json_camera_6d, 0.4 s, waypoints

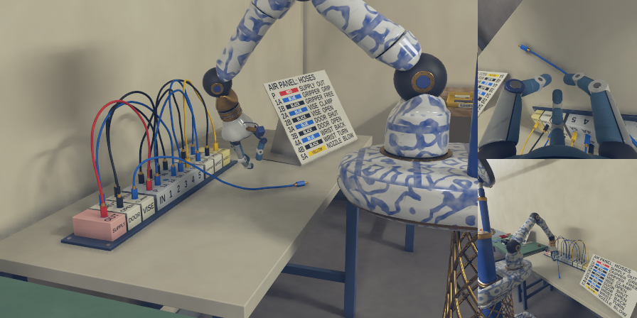R 34 1 1500, 35 76 54, -90 43 -3, 24, tips 0 -20 147, 17 10 147, -17 10 147. Base. Camera 530, -3 -96 -27
{"arm": {"position": [0.034, 0.001, 1.500], "rotation": [0.260, 0.478, -0.839, -0.901, 0.433, -0.032], "gripper": 0.024, "thumb": [0.000, -0.020, 0.147], "index": [0.017, 0.010, 0.147], "middle": [-0.017, 0.010, 0.147]}, "base": [0.000, 0.000, 0.000]}

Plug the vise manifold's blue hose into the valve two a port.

{"arm": {"position": [0.120, 0.019, 1.566], "rotation": [0.428, 0.248, -0.869, -0.634, 0.768, -0.093], "gripper": 0.024, "thumb": [0.000, -0.019, 0.147], "index": [0.018, 0.010, 0.147], "middle": [-0.017, 0.010, 0.147]}, "base": [0.000, 0.000, 0.000]}
